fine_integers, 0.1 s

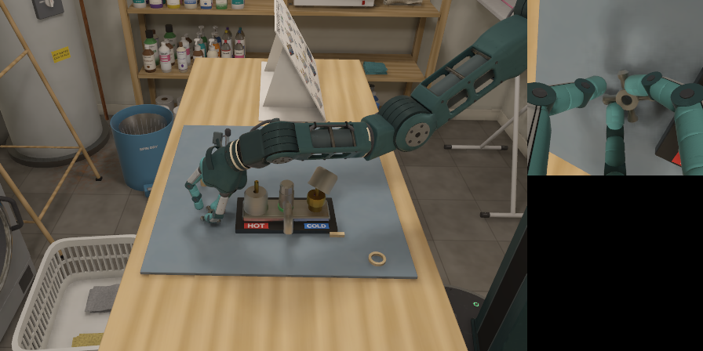R 684 298 31, 36 0 -93, -93 1 -36, 22, tips 0 -18 151, 17 10 152, -17 10 152. Base. Camera 390 1001 680, 19 -78 -60, -97 -25 1
68377,29814,3071,-20096,20324,-3769,2176,0,-1825,15081,1674,967,15157,-1728,998,15156,0,0,0

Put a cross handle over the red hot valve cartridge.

68372,29836,3056,-20098,20316,-3777,341,0,-1445,14914,762,417,14738,-817,449,14738,2,0,-2
